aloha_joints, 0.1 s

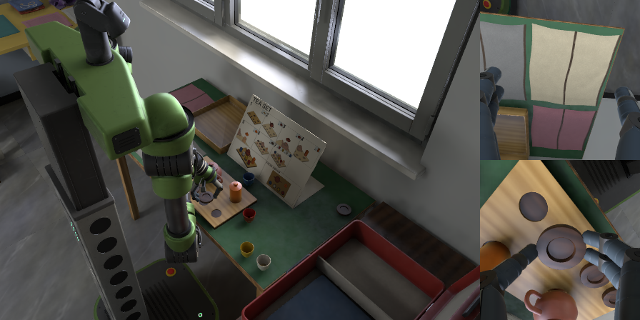R joints -58 -9 118 -42 -104 -104, 308 10 76, 0 -1 -100, -86 52 0, 50, tips 0 -33 145, 12 33 146, -12 34 147. L joints 60 11 123 -22 -99 -155, 268 622 224, 0 0 -100, -9 100 0, 126, tips 0 75 145, 12 -74 147, -12 -74 147. Torso joints 595. Base. Camera -243 -979 1338, 42 59 -69, 81 -58 0
[1.043, 0.196, 2.147, -0.384, -1.731, -2.710, 1.00, 0.000, 0.075, 0.145, 0.012, -0.074, 0.147, -0.012, -0.074, 0.147, -1.013, -0.154, 2.065, -0.728, -1.823, -1.809, 0.40, 0.000, -0.033, 0.145, 0.012, 0.033, 0.146, -0.012, 0.034, 0.147, 0.595, 0.000, 0.000, 0.000]

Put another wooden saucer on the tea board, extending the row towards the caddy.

[1.043, 0.195, 2.150, -0.383, -1.731, -2.710, 1.00, 0.000, 0.075, 0.145, 0.012, -0.074, 0.147, -0.012, -0.074, 0.147, -1.049, -0.115, 1.963, -0.721, -1.780, -1.753, 0.28, 0.000, -0.024, 0.143, 0.012, 0.026, 0.145, -0.012, 0.025, 0.146, 0.595, 0.000, 0.000, 0.000]
